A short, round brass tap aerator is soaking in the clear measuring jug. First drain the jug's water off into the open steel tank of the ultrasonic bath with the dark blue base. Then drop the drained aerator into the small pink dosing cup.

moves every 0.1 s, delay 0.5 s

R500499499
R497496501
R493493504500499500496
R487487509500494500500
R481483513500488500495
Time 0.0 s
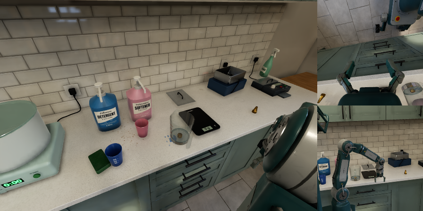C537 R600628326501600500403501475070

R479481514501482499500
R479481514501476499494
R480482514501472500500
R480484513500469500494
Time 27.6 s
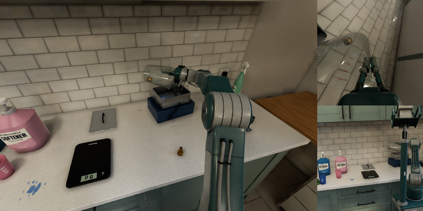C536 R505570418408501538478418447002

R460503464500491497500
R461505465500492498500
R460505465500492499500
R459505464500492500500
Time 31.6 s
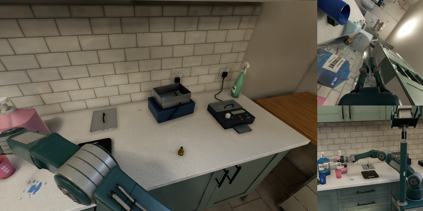C536 R336591307407504464518418446002

hold
hold
hold
hold
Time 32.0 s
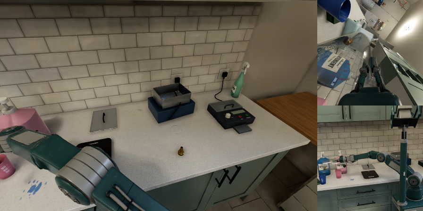C536 R334591309407504465518418446002

hold
hold
hold
hold
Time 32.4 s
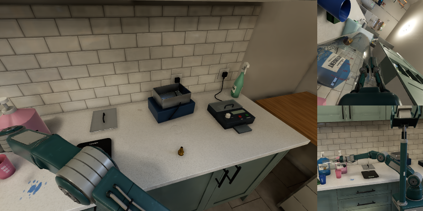C536 R334591309406504465517418445002

hold
hold
hold
hold
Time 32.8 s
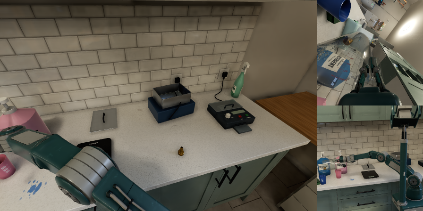C536 R334591309406504465517418445002

hold
hold
hold
hold
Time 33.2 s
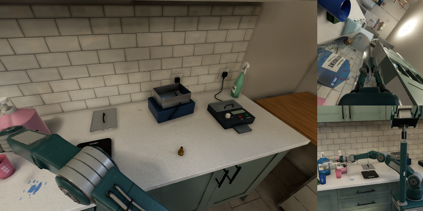C536 R334591309406504465517418445002

hold
hold
hold
hold
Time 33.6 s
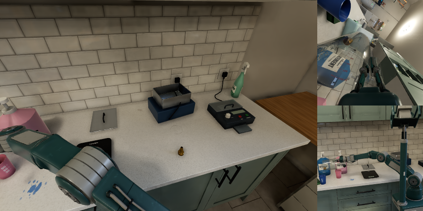C536 R334591309406504465517418445002

hold
hold
hold
hold
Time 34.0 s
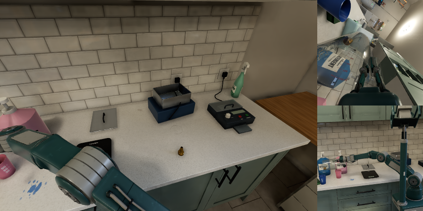C536 R334591309406504465517418445002

hold
hold
hold
hold
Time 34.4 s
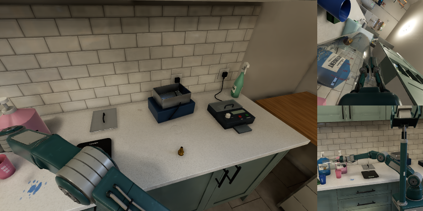C536 R334591309406504465517418445002

hold
hold
hold
hold
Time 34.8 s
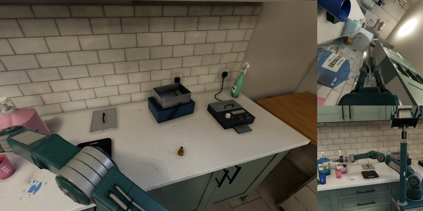C536 R334591309406504465517418445002

R502497501500501502500
R503497503499501503500
R502498506499500504500
R501500509499500504500
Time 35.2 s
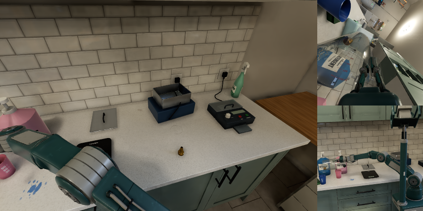C536 R334591309406504465517418445002

R501502510499500504500
R502503509499500504500
R502504508499500504500
R502505506499500504500
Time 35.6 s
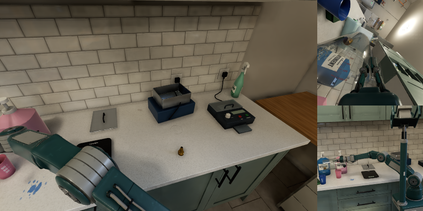C536 R334591310406502466518418446002

R503506504498501504500
R505505502498501505500
R505503501499500504500
R505501501499500503500
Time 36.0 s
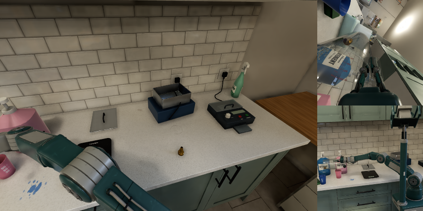C536 R334592314406496465523418447002

hold
hold
hold
hold
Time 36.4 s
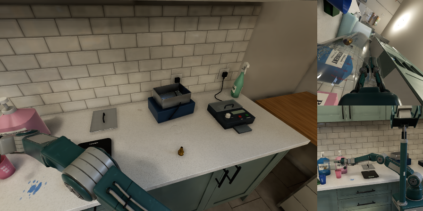C536 R335596316406490466527418449002

hold
R502497499
hold
hold
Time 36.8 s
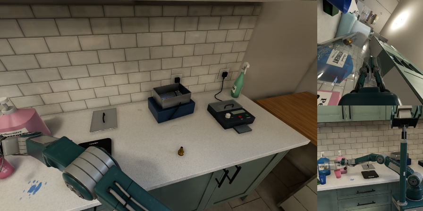C536 R336597317407488466529418450002

R502497499
hold
hold
hold
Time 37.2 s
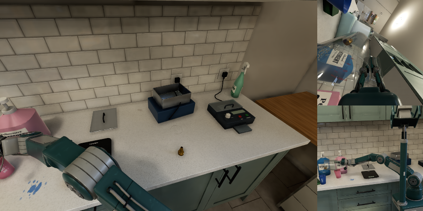C536 R336597317407488466529418450002

hold
R502497500500499502500
R503497500
R503497500
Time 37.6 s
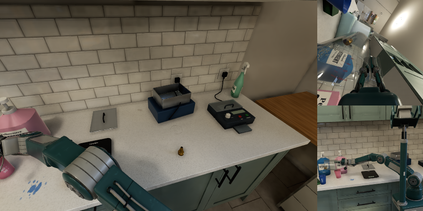C536 R336596317407488466529418450002

R503497499500500502500
hold
R502497499
hold
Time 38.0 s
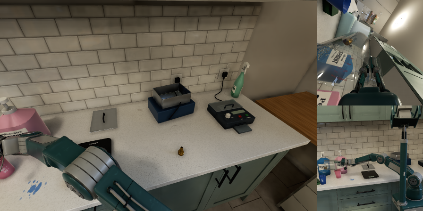C536 R336596317407487466530418450002

hold
R502497499
R502497499499500501500
hold
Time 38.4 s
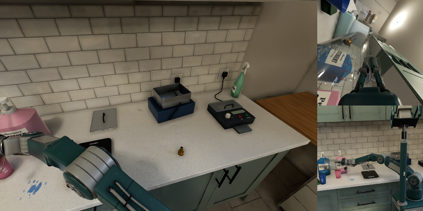C536 R336596317407485466531419450002

R502498500
R502498500500500502500
hold
R502497499
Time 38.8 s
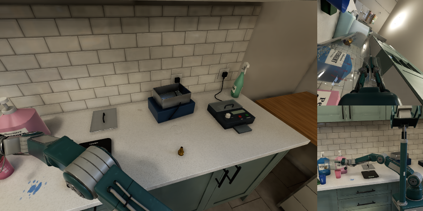C536 R337596317407485466531419450002

hold
hold
R502498499
R503498499500500501500
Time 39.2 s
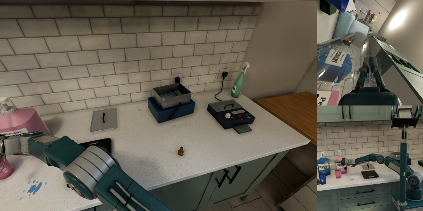C536 R337596317407484466532419451002

hold
hold
R502497499500500502500
hold
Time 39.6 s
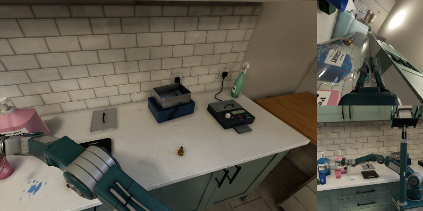C536 R337596317407484466532419451002

hold
hold
hold
R502498500
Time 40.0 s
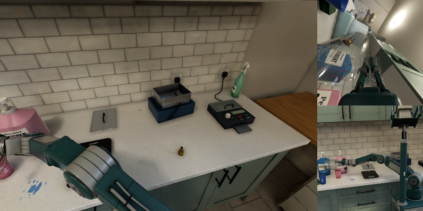C536 R337596317407483466532419451002

R502498500500500501500
hold
R502497499499500502500
hold
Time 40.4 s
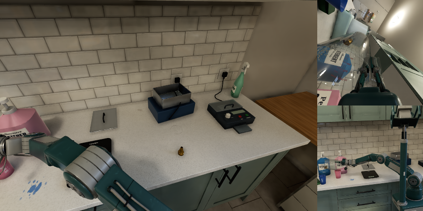C536 R337596317408482466533419452002

R502498499
hold
hold
R502497499
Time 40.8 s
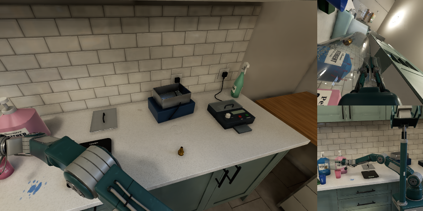C536 R337596318408482466534419452002

hold
hold
hold
hold
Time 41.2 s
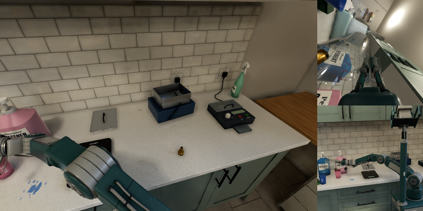C536 R338596318408481466535419452002

hold
hold
hold
hold
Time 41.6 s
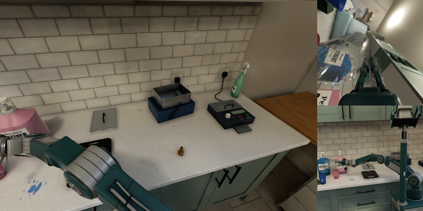C536 R338596318408481466535419452002

hold
hold
hold
hold
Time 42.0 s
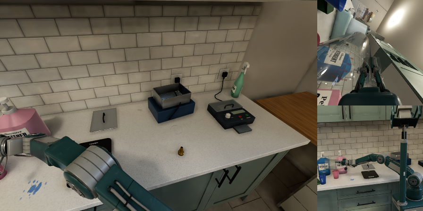C536 R338596318408481466535419452002

hold
hold
hold
hold
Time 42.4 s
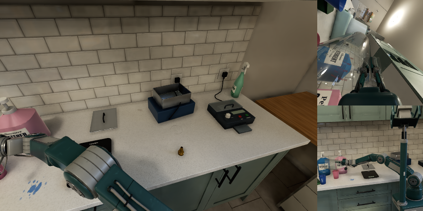C536 R338596318408481466535419452002

hold
hold
hold
hold
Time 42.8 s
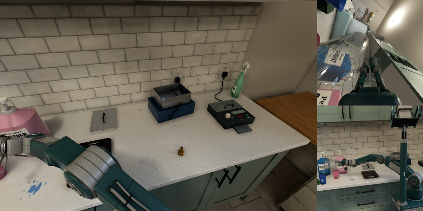C536 R338596318408481466535419452002

hold
hold
hold
hold
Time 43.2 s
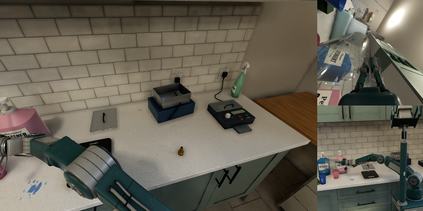C536 R338596318408481466535419452002

hold
hold
hold
hold
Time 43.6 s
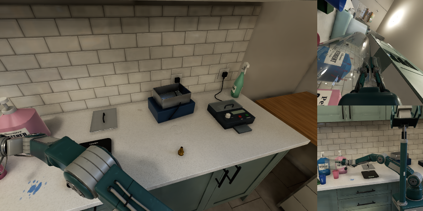C536 R338596318408481466535419452002

hold
hold
hold
hold
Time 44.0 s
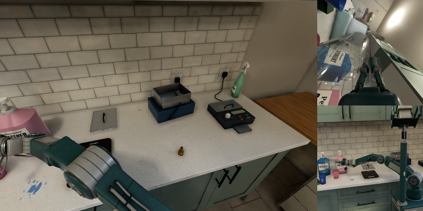C536 R338596318408481466535419452002

hold
hold
hold
hold
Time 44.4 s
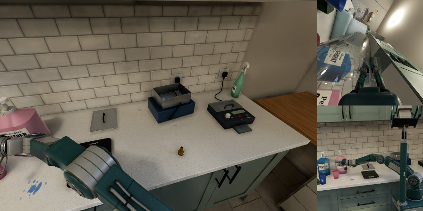C536 R338596318408481466535419452002

hold
hold
hold
hold
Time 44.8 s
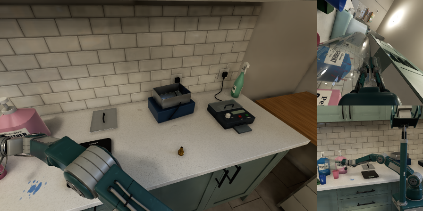C536 R338596318408481466535419452002

hold
hold
hold
hold
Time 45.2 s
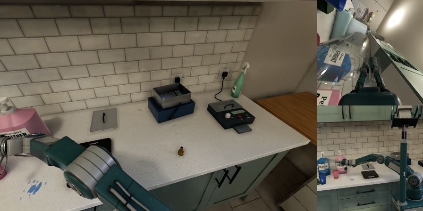C536 R338596318408481466535419452002

hold
hold
hold
hold
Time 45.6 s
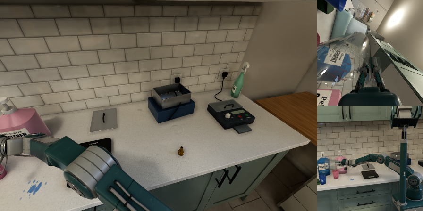C536 R338596318408481466535419452002

hold
hold
hold
hold
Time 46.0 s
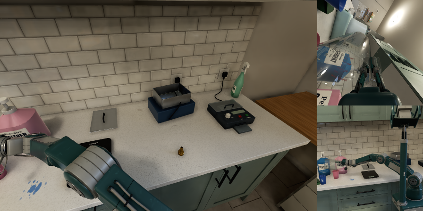C536 R338596318408481466535419452002

hold
hold
hold
hold
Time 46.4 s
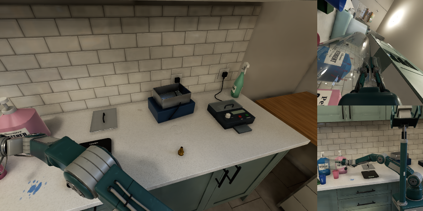C536 R338596318408481466535419452002

hold
hold
hold
hold
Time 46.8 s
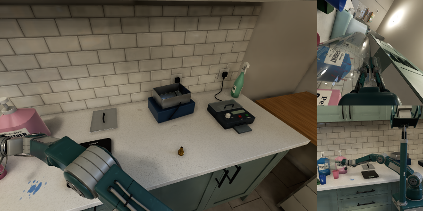C536 R338596318408481466535419452002

hold
hold
hold
hold
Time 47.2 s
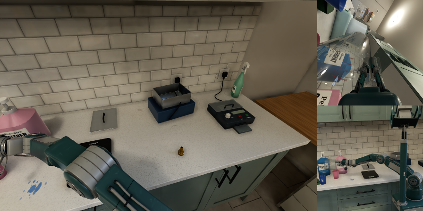C536 R338596318408481466535419452002

hold
hold
hold
hold
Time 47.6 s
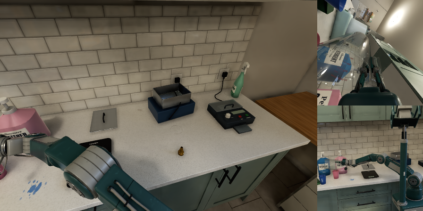C536 R338596318408481466535419452002

hold
hold
hold
hold
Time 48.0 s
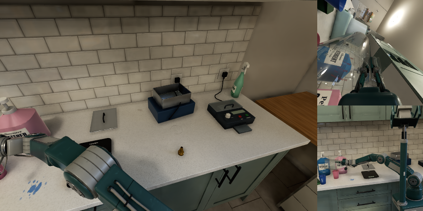C536 R338596318408481466535419452002

hold
hold
hold
hold
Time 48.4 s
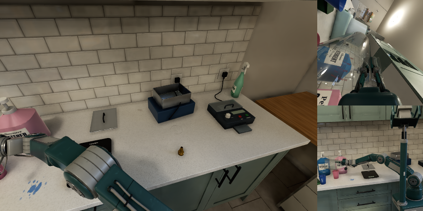C536 R338596318408481466535419452002

hold
hold
hold
hold
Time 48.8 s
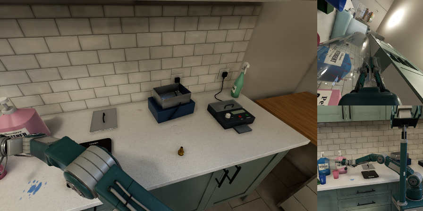C536 R338596318408481466535419452002

hold
hold
hold
hold
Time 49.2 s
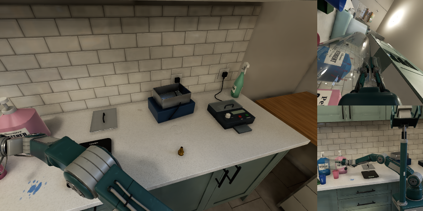C536 R338596318408481466535419452002

hold
R502494498
R503490495
R505486491
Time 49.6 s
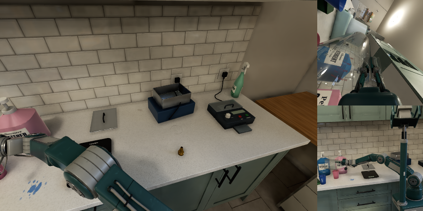C536 R338596318408481466535419452002

R506485489500499501500
R507487487500498501500
R509489484501498500500
R512489478501497500500
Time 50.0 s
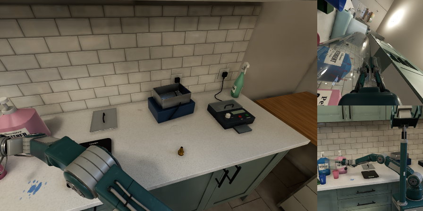C536 R338596317408481466535419452002

R516488471501496500500
R522490468502496495500
R527493470505497490500
R526495479507496486500
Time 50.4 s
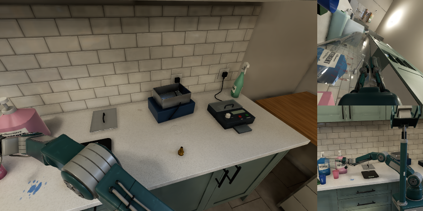C536 R340591313409480465536419453002

R522498487508495485500
R519499493509495485500
R517499496509494485500
R517499498509492486500
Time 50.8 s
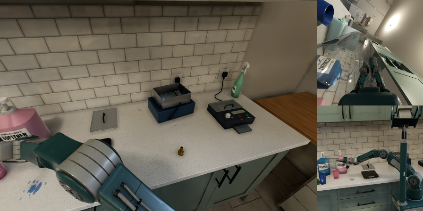C536 R346587302410484460535419453002

R516500499509491487500
R516500498509489488500
R515500499509488489500
R515501500509488489500
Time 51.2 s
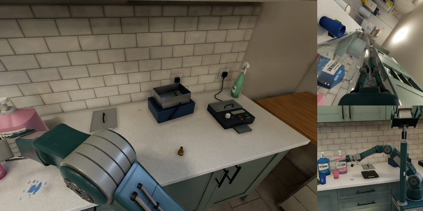C536 R356587296411509454520419445002

R515501500509489490500
R515500500510489491500
R515500501511488491500
R515501501511488491500
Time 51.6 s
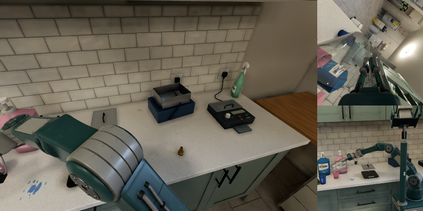C536 R362588295422533446512424436002

R515501501511488491500
R515500501512488492500
R516500502513489492500
R516500502513489493500
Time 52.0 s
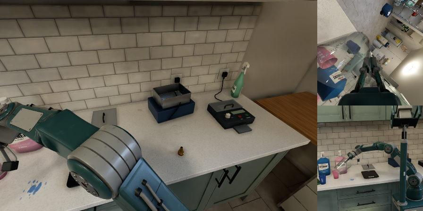C536 R368589296439552441512432428002

R515500501513488494500
R514501501513488494500
R515501501513489494500
R515502501513489495500
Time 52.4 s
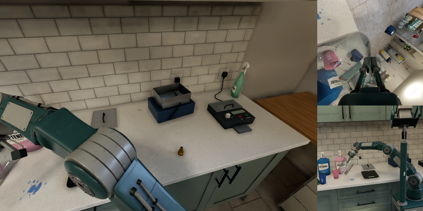C536 R375591297458570442517443419002

R515502501514488496500
R514503502515488496500
R514503502515489497500
R514504502515489498500
